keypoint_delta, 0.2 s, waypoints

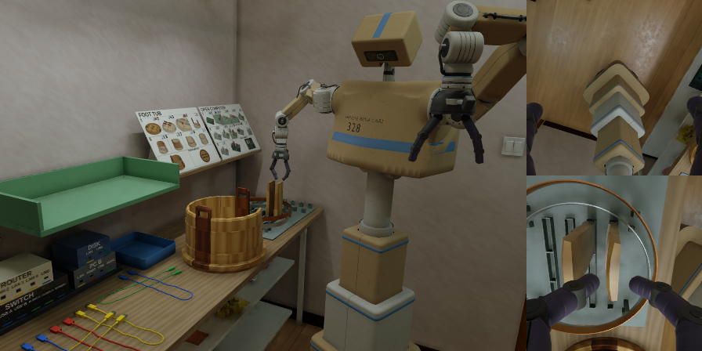R 98 481 1947, 0 100 0, 88 0 -48, 26, tips 0 -22 146, 0 21 146. L 419 155 858, 0 100 0, -100 0 5, 126, tips 0 75 146, 0 -74 147. Base. Camera 716, 1 24 97, 100 -2 0

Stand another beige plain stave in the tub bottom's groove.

R499525499496500502504500497i500501500 L500500500501500502501499498 B500500500
